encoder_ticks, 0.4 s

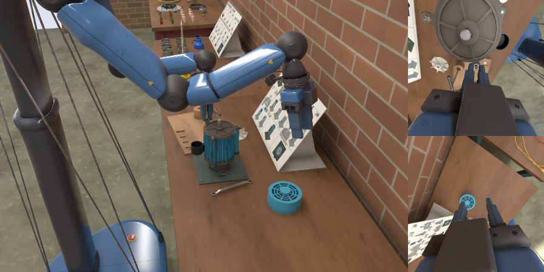R joints 8 36 83 -10 -107 36, 652 -334 366, 17 -19 -97, -74 -67 0, 46. L joints -21 7 97 0 -103 -60, 451 70 193, 0 0 -100, -99 -15 0, 12. Torso joints 829. Base. Camera 284 -1138 906, 11 83 -55, 99 -14 -2
2139,2457,2990,1932,830,2456,46,1803,2125,3150,2048,872,1364,12,829,0,0,2048

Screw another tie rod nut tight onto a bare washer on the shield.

2139,2457,2990,1932,830,2456,46,1796,2123,3154,2045,869,1913,12,829,0,0,2048
